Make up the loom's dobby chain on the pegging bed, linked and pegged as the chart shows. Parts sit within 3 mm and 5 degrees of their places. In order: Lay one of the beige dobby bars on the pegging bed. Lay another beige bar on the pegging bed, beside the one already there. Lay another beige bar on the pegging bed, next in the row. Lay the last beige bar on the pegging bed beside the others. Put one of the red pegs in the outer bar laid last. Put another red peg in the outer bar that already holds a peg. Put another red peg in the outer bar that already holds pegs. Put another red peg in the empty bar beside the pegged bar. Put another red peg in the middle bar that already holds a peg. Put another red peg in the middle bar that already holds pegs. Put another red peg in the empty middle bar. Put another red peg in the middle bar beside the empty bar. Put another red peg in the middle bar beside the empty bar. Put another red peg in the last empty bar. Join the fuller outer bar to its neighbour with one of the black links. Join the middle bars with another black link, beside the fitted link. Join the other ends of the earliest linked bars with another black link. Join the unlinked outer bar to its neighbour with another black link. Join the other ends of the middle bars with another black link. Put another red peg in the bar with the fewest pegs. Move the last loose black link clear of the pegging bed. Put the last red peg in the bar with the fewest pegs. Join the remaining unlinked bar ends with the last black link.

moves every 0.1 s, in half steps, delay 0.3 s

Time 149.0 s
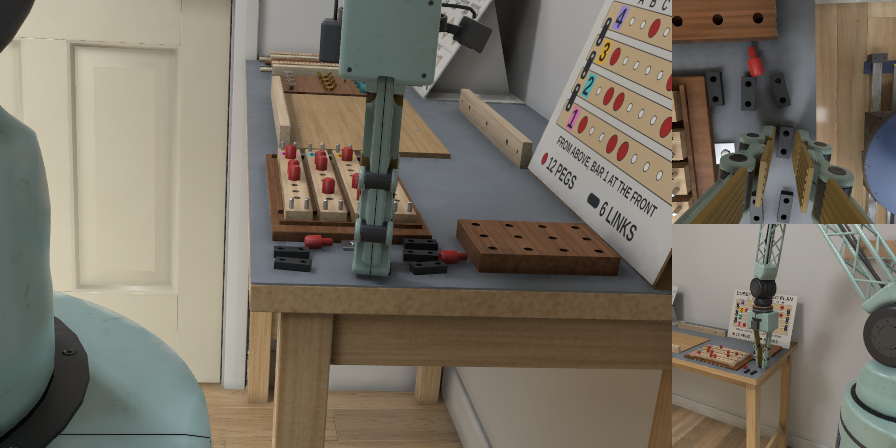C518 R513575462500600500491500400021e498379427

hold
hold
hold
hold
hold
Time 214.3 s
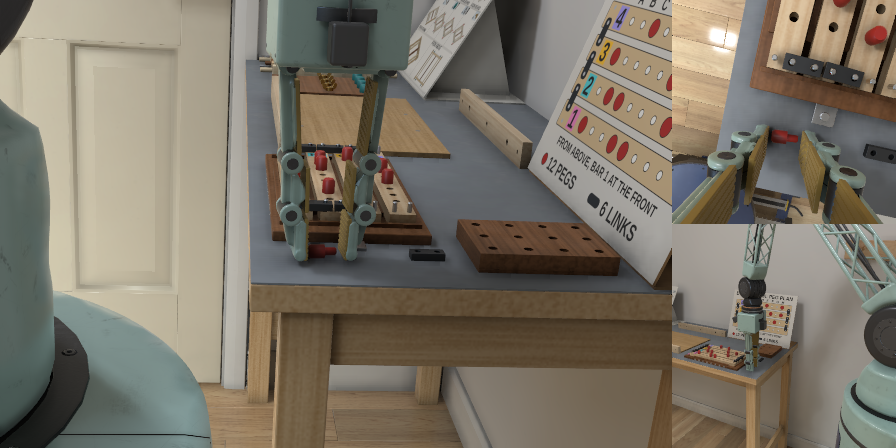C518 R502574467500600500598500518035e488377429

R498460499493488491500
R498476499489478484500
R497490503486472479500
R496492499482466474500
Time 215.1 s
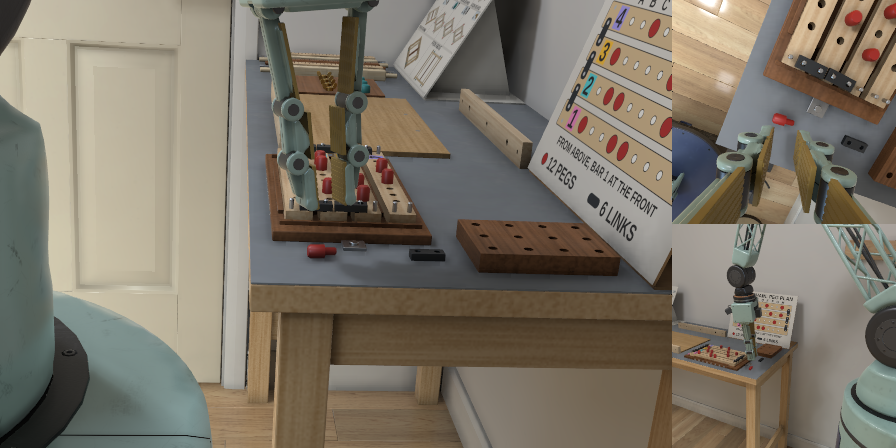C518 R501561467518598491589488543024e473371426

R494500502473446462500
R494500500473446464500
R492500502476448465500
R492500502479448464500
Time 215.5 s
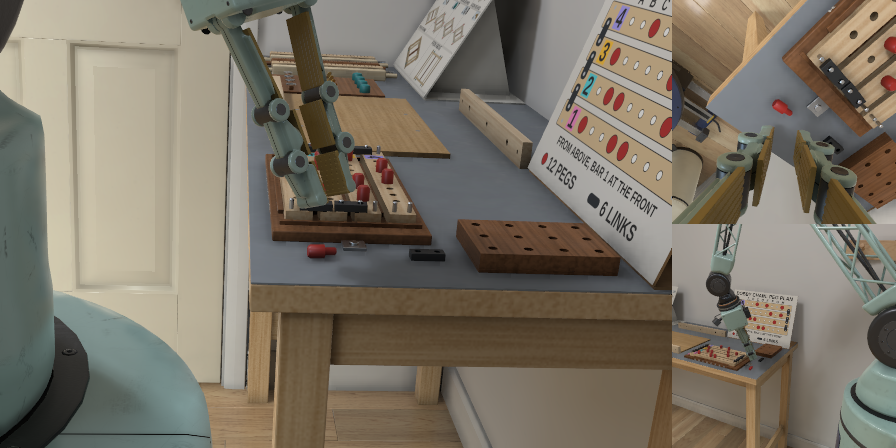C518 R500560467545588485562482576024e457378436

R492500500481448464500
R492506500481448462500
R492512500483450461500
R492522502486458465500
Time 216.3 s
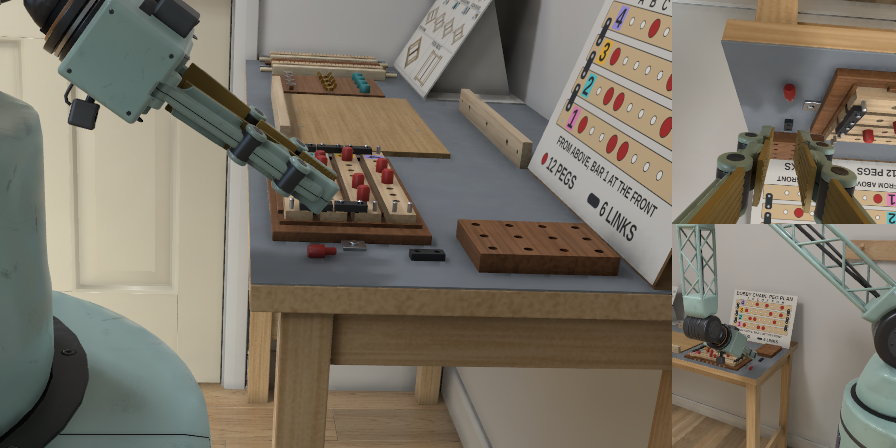C518 R497563468584553512488497599024e425403455

hold
R501520498
R500538500
R501540502
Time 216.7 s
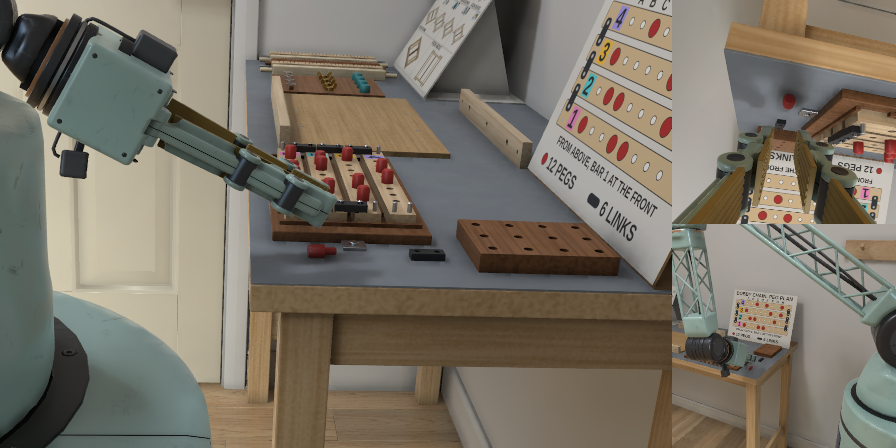C518 R496566468587547516481500598024e422408457

R499530498
R499520498
R500512500
hold
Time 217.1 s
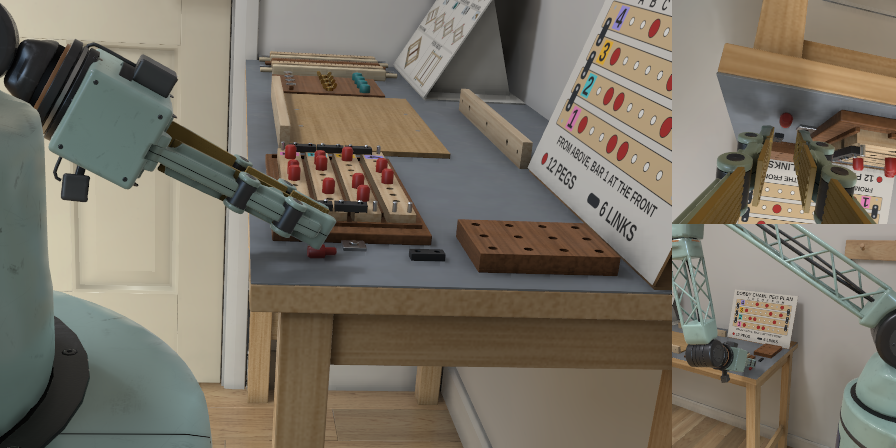C518 R496572468587547516482500598024e421416462

hold
hold
R500500500500500500476
hold
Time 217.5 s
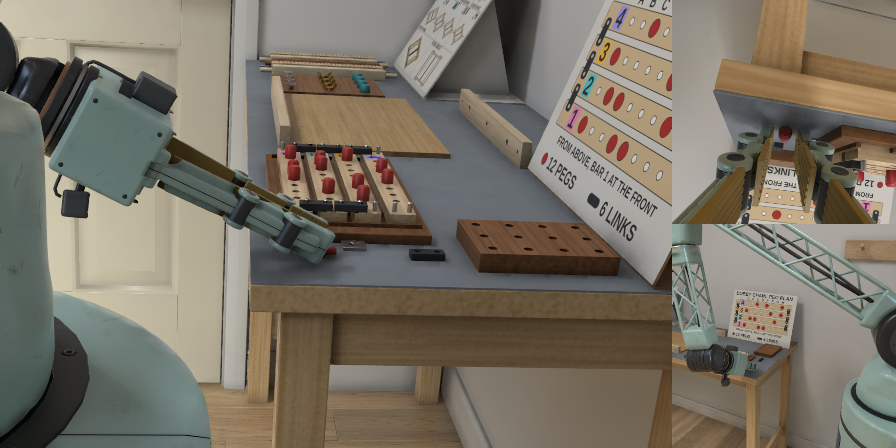C518 R496575468587547516482500598024e421417463

hold
hold
hold
hold
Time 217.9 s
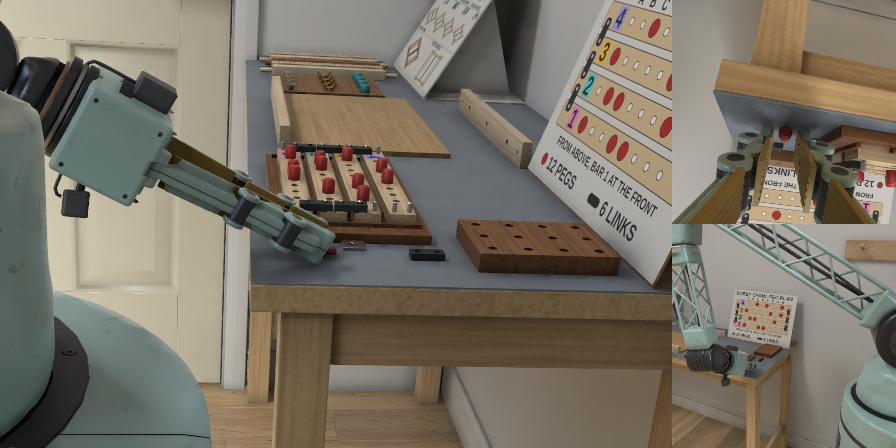C518 R496575468587547516482500598015e421417463

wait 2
R500480500
R500456500
R499436498
R501432502498500501500
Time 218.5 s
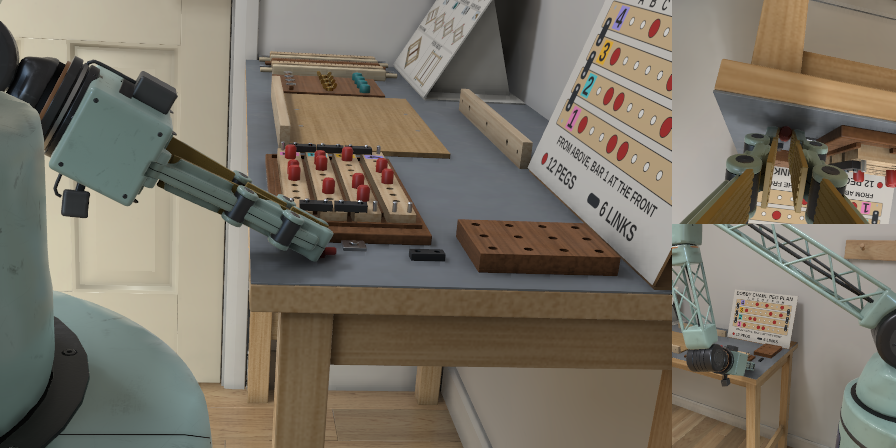C518 R496574468587547516482500598013e421416462

R509448508494504508500
R517472516488508518500
R525490522482510530500
R527494528480512539500
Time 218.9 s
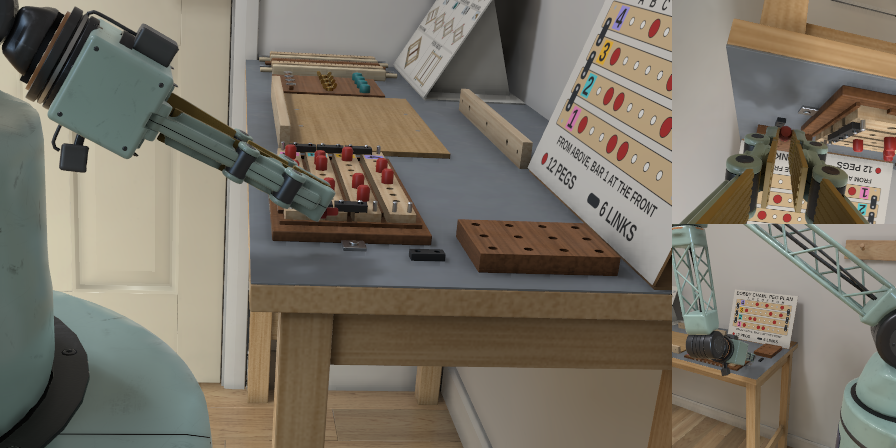C518 R496561468586549516481501598013e426399452

R529494529481512541500
R527498530482510540500
R527500528486508539500
R527500528490506538500
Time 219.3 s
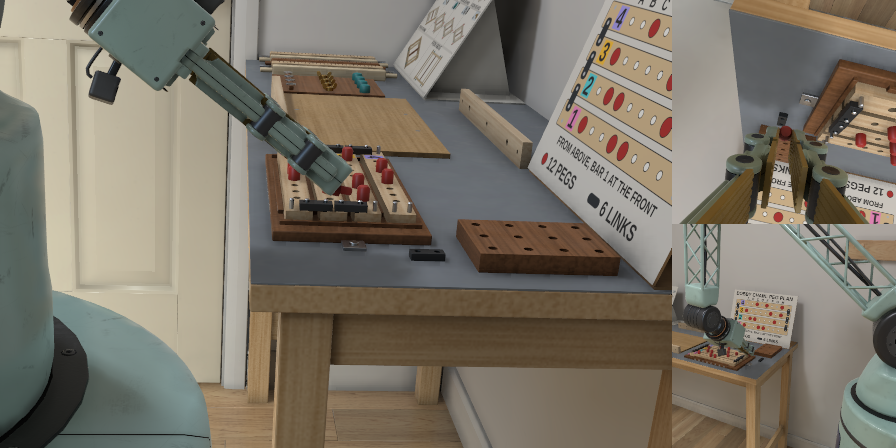C518 R502558473574567501488511599013e444385443

R526500526490506538500
R526502526493508540500
R527502528495508539500
R529502527497508540500
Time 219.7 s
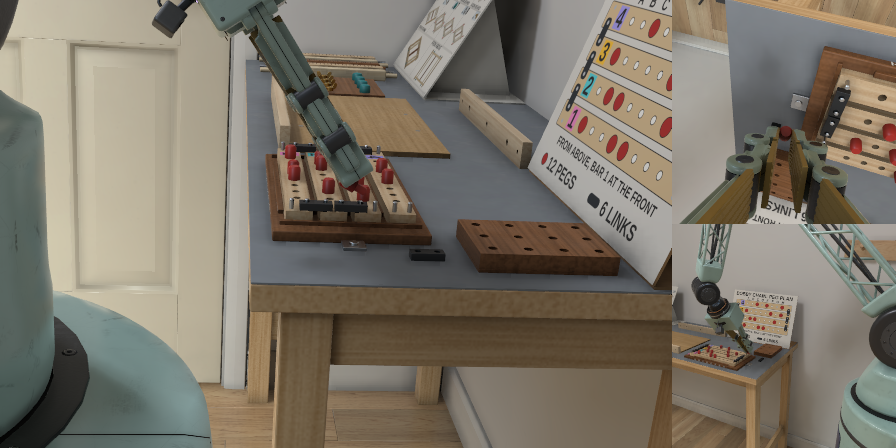C518 R507558479552584488490520598013e462380438

R529502529498508544500
R531502529501506548500
R532502530506506548500
R531504529509508547500
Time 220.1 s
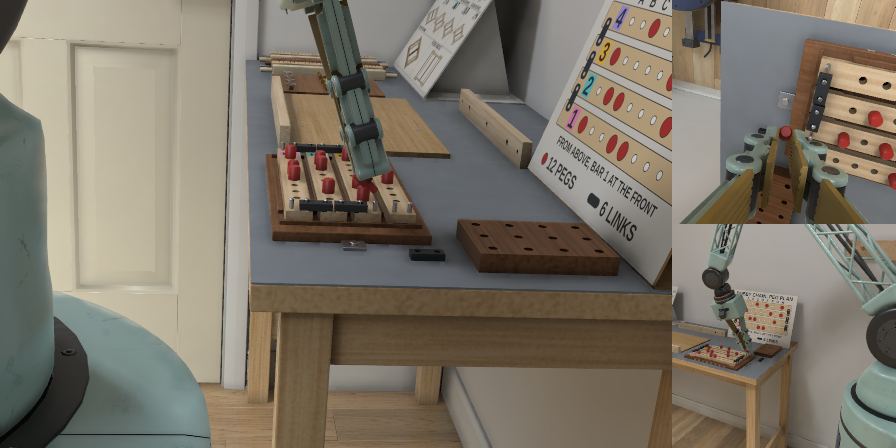C518 R513558485526595481490522597013e480381436

R529504529510510549500
R530504531512510551500
R530508531515508552500
R526514526515508546500
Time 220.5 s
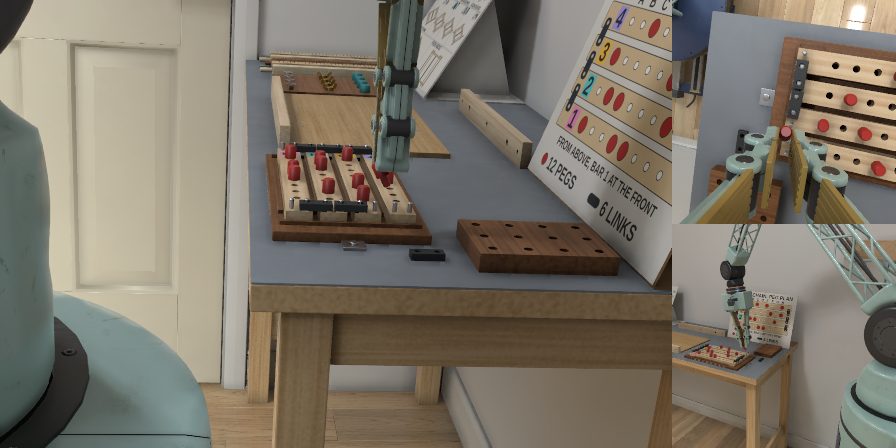C518 R519558492492598483488516598013e500386435

R520518519513508538500
R510514512509506523500
R503508503
R498502499502502501500
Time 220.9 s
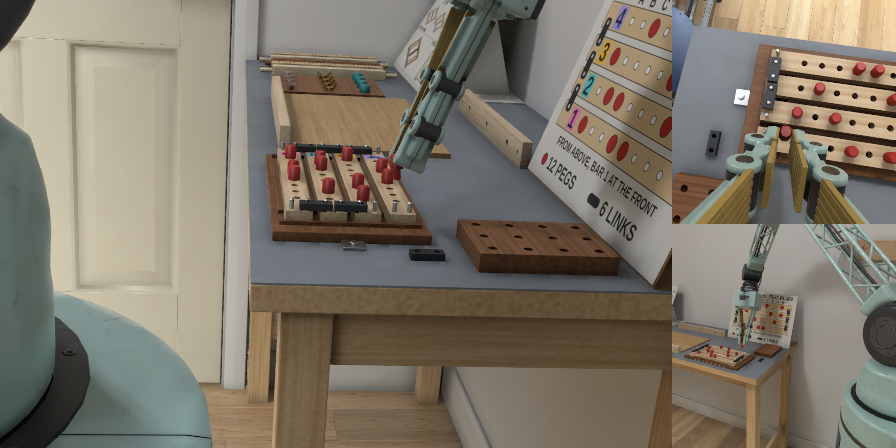C518 R525560498460591493490504599013e520397435

hold
hold
R498516499
R498530499
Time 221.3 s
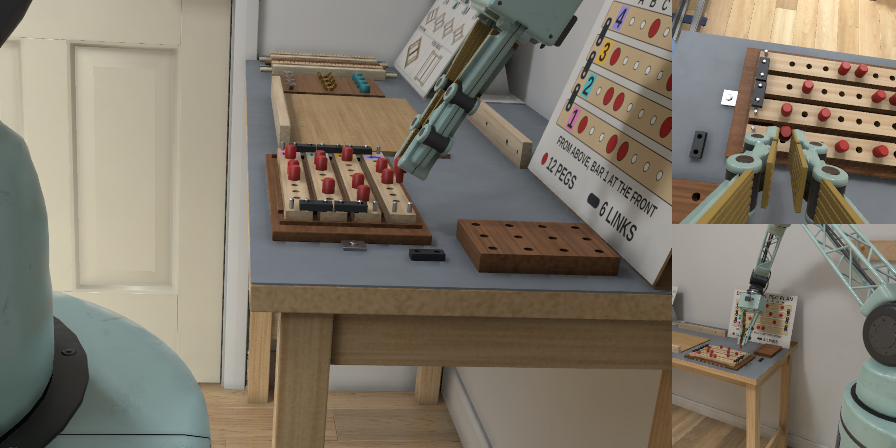C518 R526561499453588497492500600013e523399435

R498528501
R500514500
R500508500
R500510500
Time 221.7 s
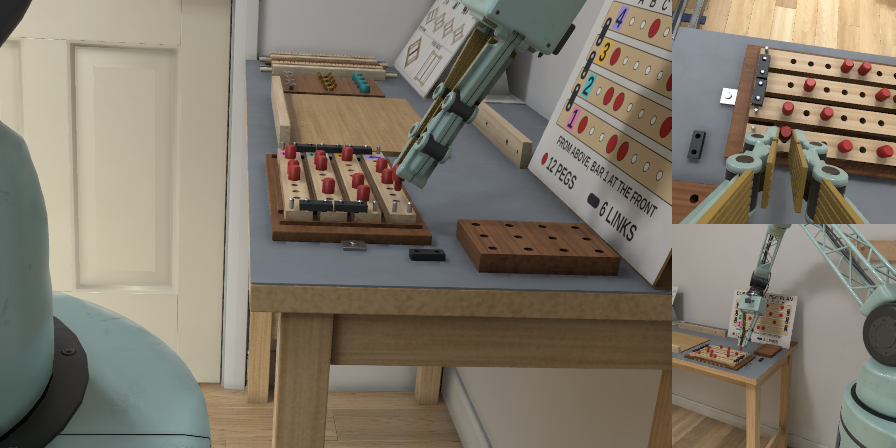C518 R526565499453588496492500600013e524402437

R500512500
R499514498
R499510498
hold
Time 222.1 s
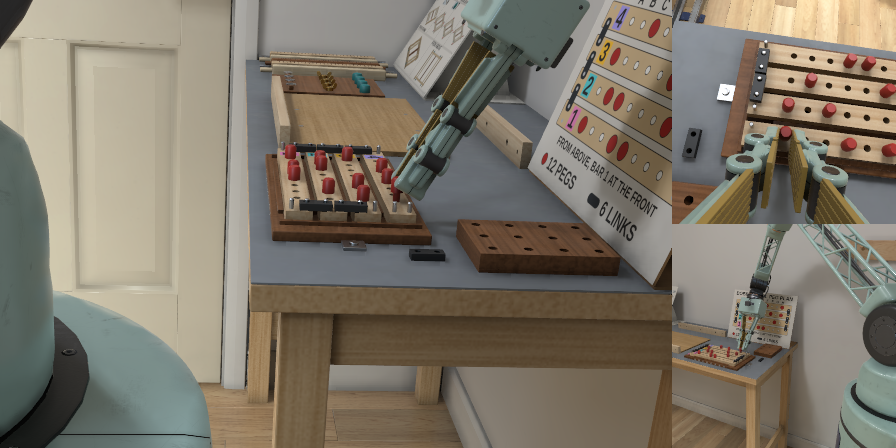C518 R526567499453588497492500600013e524403438

R500500500
hold
hold
R499500498500500500510
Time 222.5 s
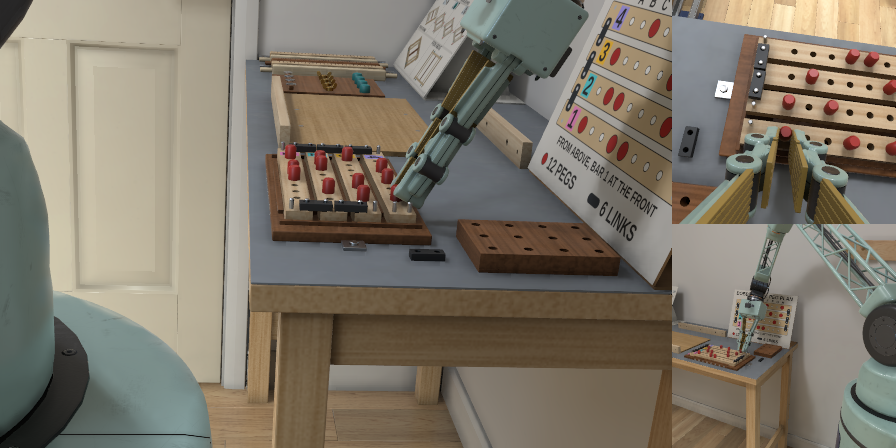C518 R526569499453588497492499600013e525404438

R499500498500500500508
hold
hold
hold
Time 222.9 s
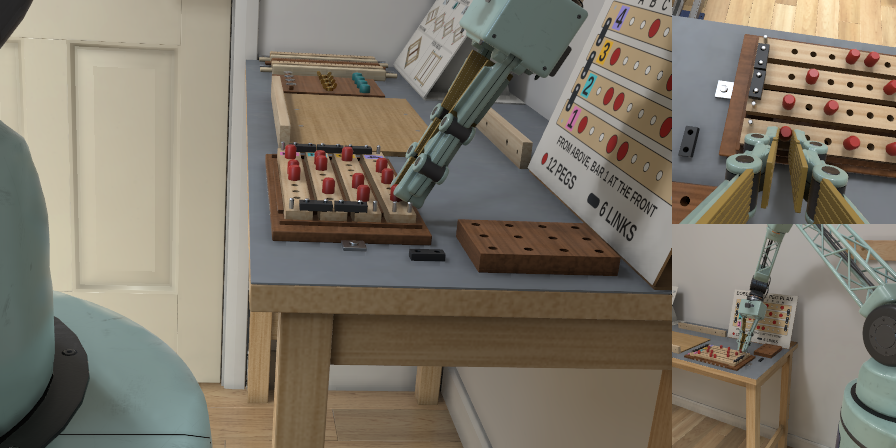C518 R526569499453588497492500600013e525404438

hold
hold
hold
R501480502
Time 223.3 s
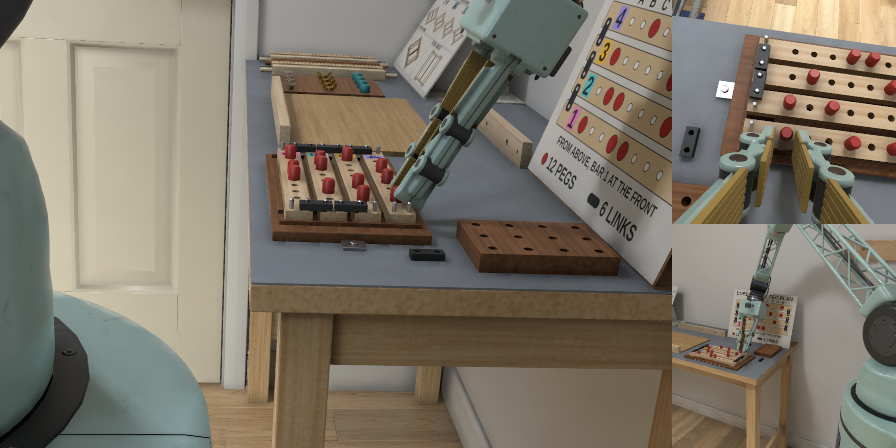C518 R526569499453588496492500600021e525404438

R501464498
R501464481501500489500
R502480462502498479500
R502490441502498470500
R506498427502500462500
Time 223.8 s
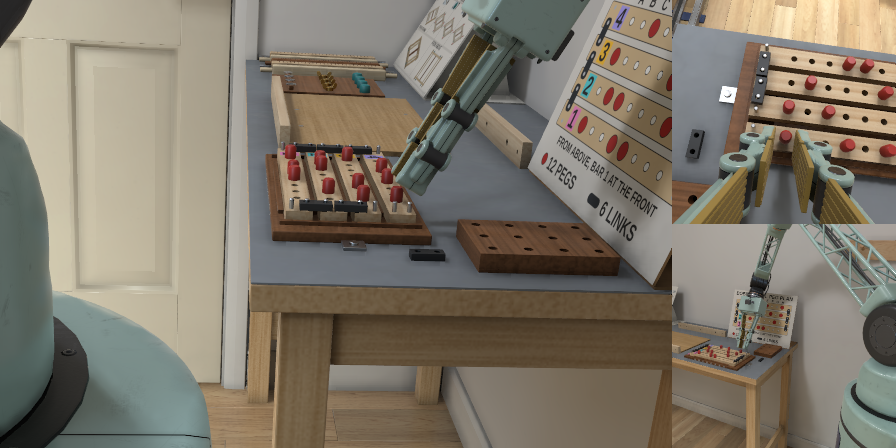C518 R526563498456590497492499600021e522398435

R505500422501498458500
R503500424501498458500
R503508437500498463500
R501512452498498470500
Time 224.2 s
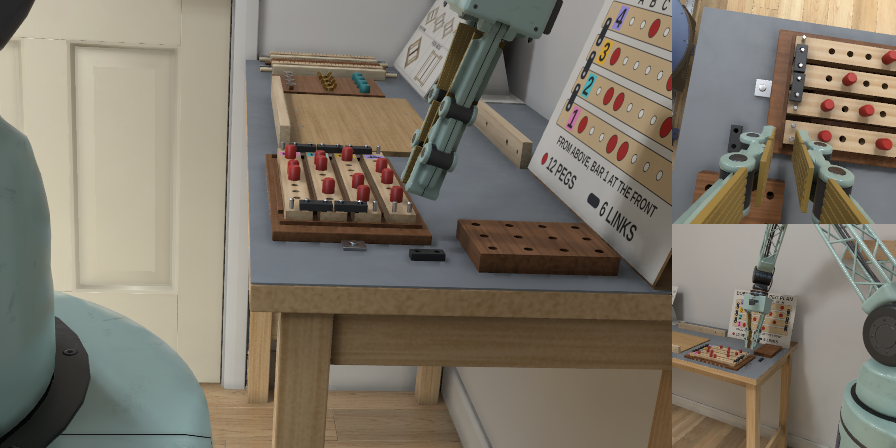C518 R527562483479598500492498600021e511383425

R499512475497498482500
R500504492
hold
hold
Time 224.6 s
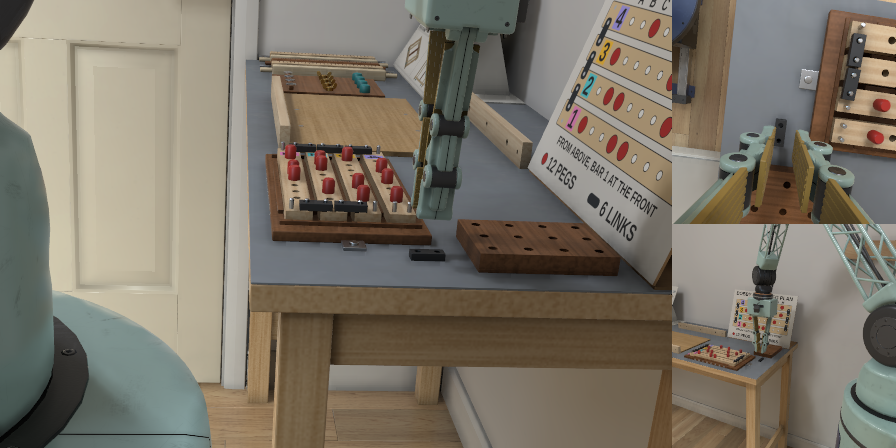C518 R528564473499600502491498600021e503376422

hold
hold
R500524500
R500548500
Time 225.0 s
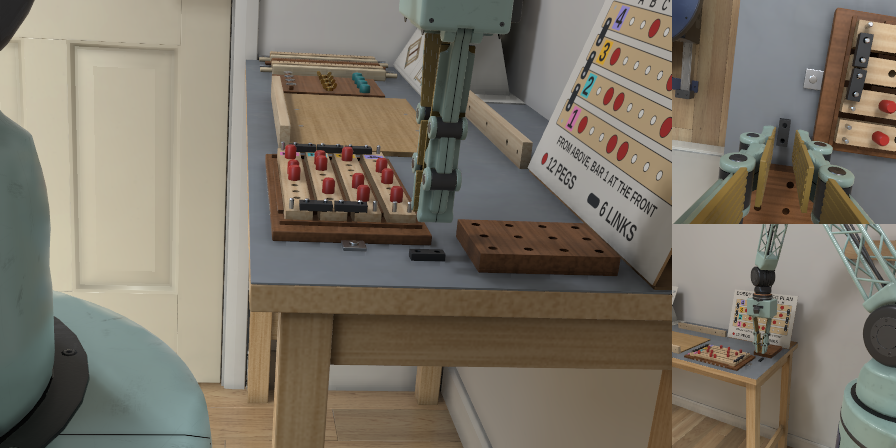C518 R528564473500600500490500600021e502376422

R500550500500502500500
R499534498
R500518500
R500512500
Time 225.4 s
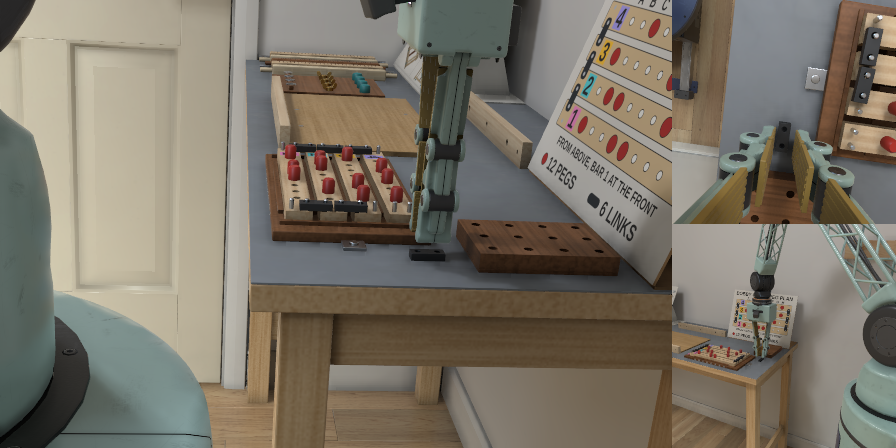C518 R528572473500600500491500600021e505381427

hold
hold
hold
R500500500500500500479
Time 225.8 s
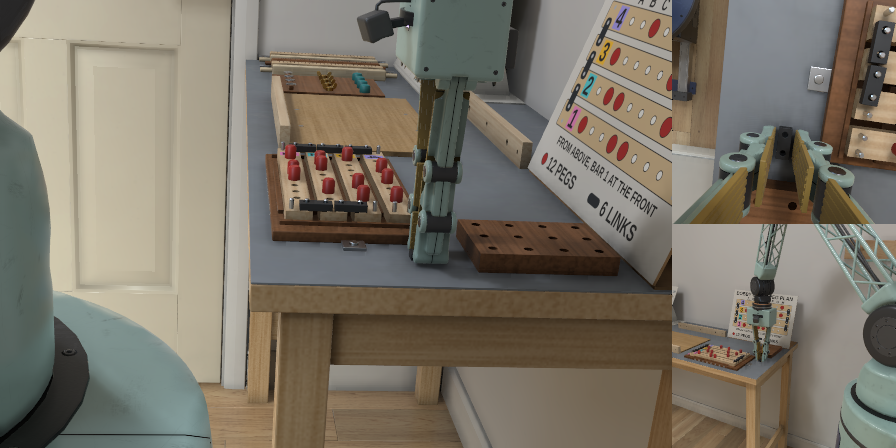C518 R528575473500600500491500600021e506383429

hold
hold
hold
hold
hold
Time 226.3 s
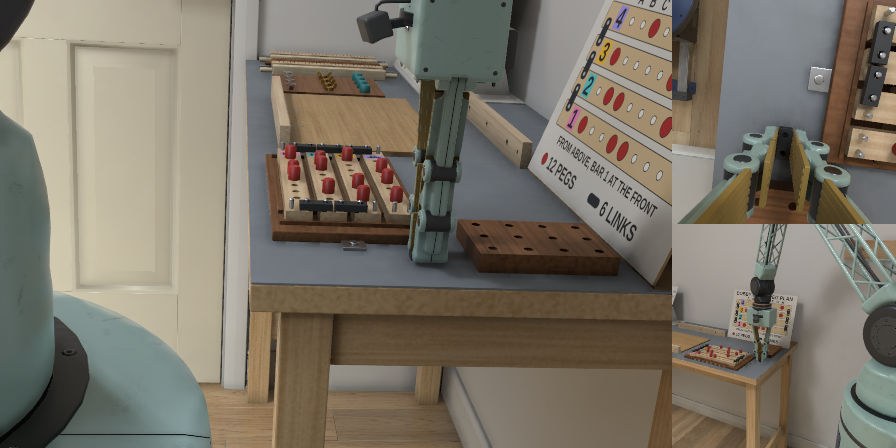C518 R528575473500600500491500600013e506383429

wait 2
R500472500
R497444503
R488436516
R479452537
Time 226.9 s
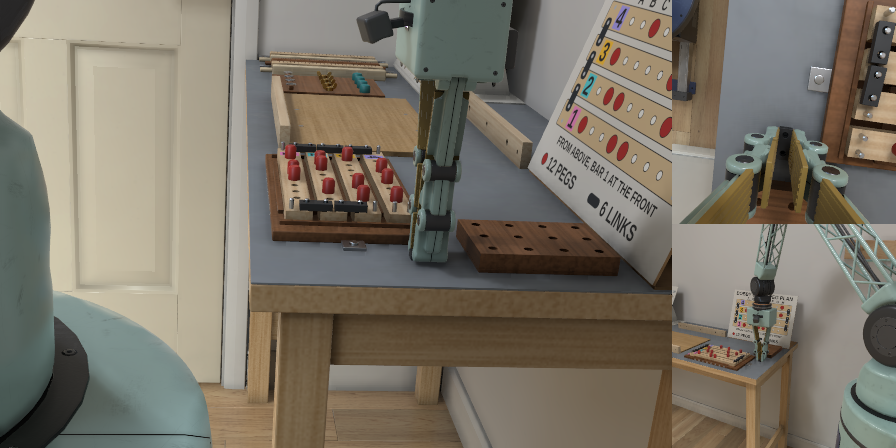C518 R528573473500600500491500600013e505381427

R467474553498498501500
R461492561
R465508558
R473510543
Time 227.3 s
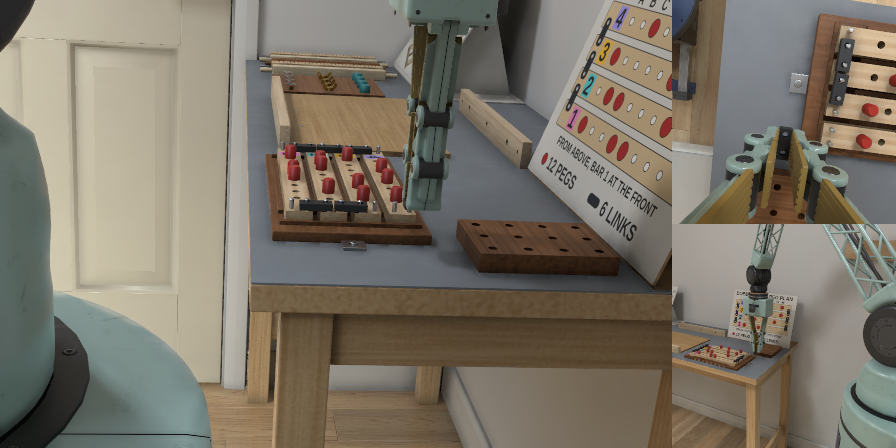C518 R523562480500600500491500600013e498376424

R484508523
R496504507
hold
hold
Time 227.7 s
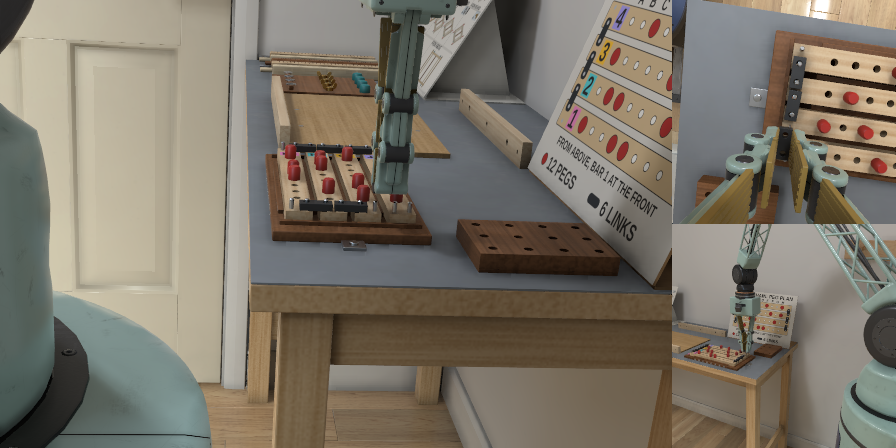C518 R517563489501600499490501600013e494380430

R500508500
R500514500500502500500
R500516500
R500512500
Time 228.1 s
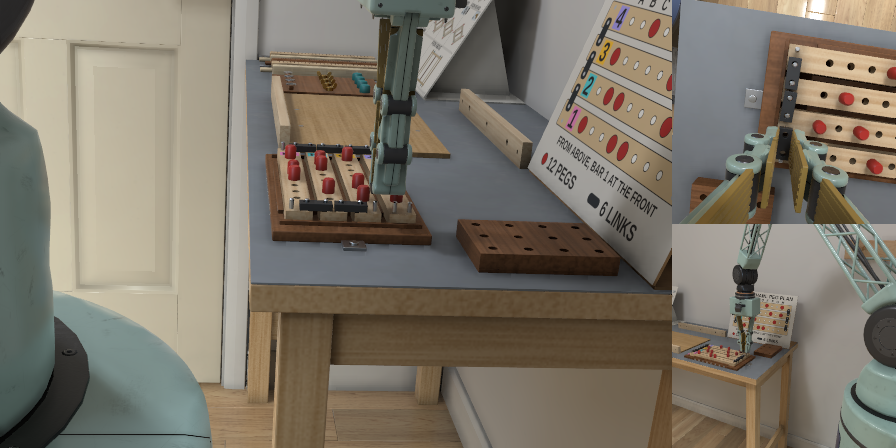C518 R517564489500600500490500600013e494380430

R500514500
R500516500
R500512500
hold
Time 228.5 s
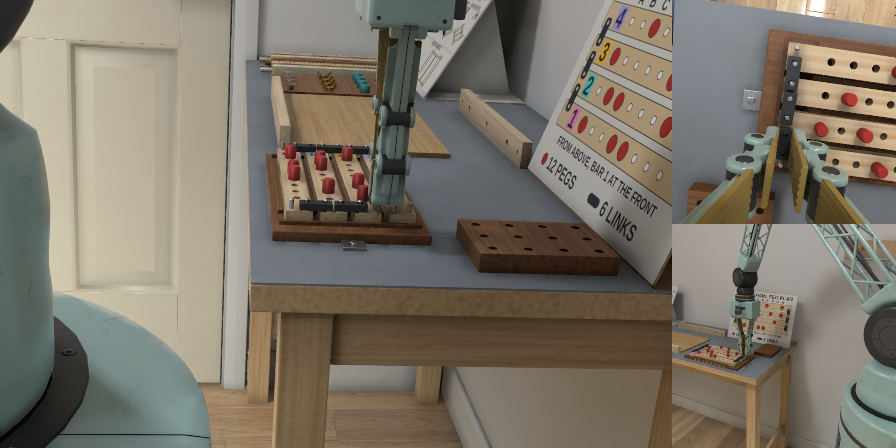C518 R517567489500600500491500600013e495382432

hold
hold
R500500500498500501510
R500500500498500501508
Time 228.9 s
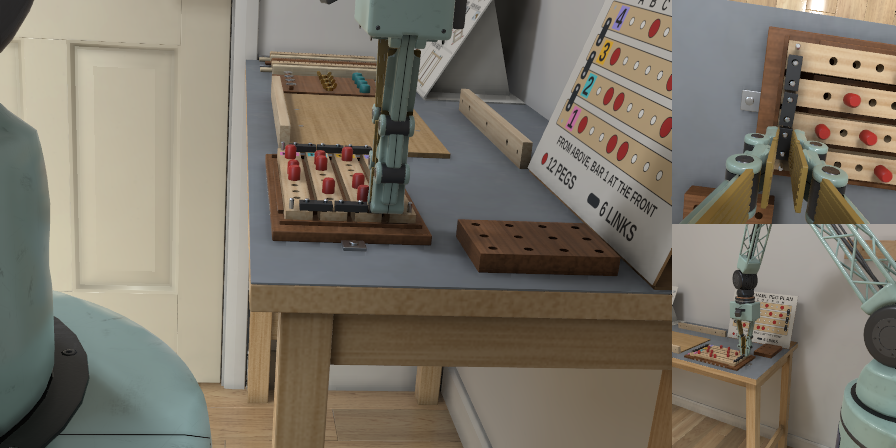C518 R517568489500600501491499600013e495382433

hold
hold
hold
hold
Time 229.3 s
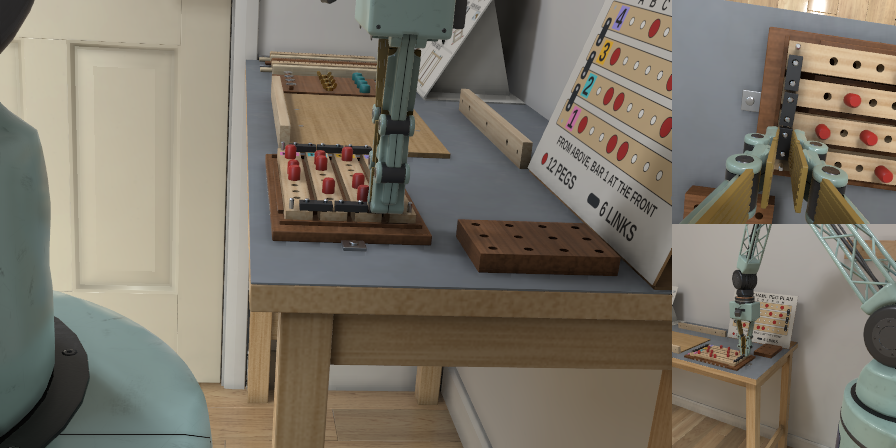C518 R517568489500600500491500600021e496383433

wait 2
R500476500
R499450502500500500540
R495426512500500500540
R491420526500500500540
R486434537500500500540
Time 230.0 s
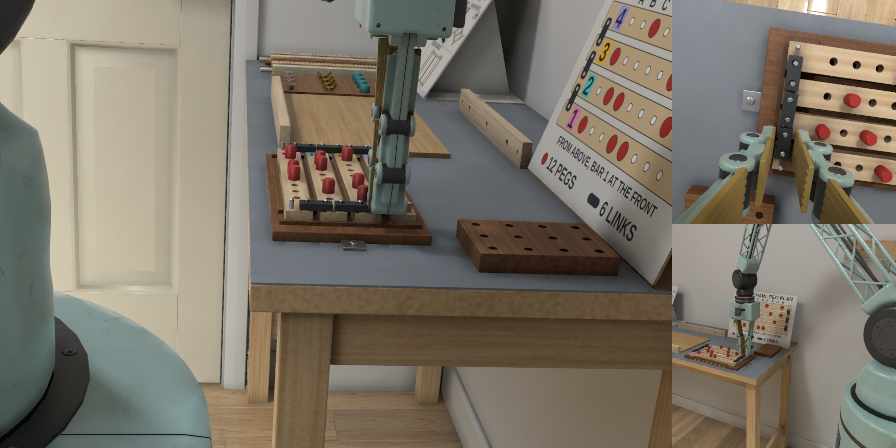C518 R517565489500600500491500600021e494379430

R482452547498500501540
R480452554498500501540
R479434550500500500535
R483434542
